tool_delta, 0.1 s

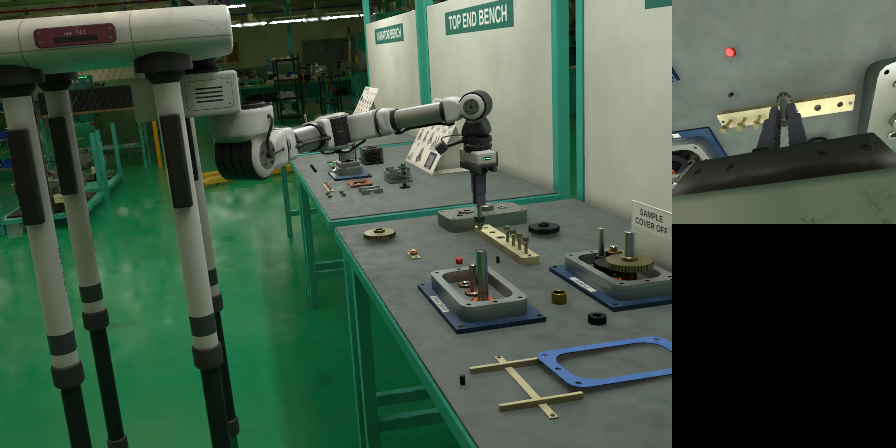R 311 365 1639, 0 100 0, -21 0 98, 11. Base. Camera 1309, -2 23 97, 100 9 0

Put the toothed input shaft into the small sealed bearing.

R525454497500500501489 B500500500
